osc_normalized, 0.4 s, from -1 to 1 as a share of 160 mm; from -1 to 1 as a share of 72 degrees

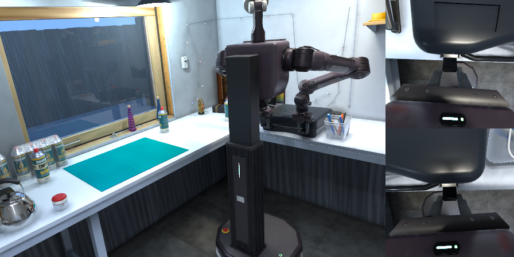R 337 -135 60, 21 1 -98, 3 -100 -1, 36. L 341 122 59, 20 -3 -98, -8 -100 1, 37. Base. Camera -1325 -769 678, 70 65 -31, 66 -75 -9

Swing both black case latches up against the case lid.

[0.069, -0.002, 0.046, 0.000, 0.000, 0.000, 0.39, 0.069, -0.006, 0.047, 0.000, 0.000, 0.000, 0.39, 0.000, 0.000, 0.000]
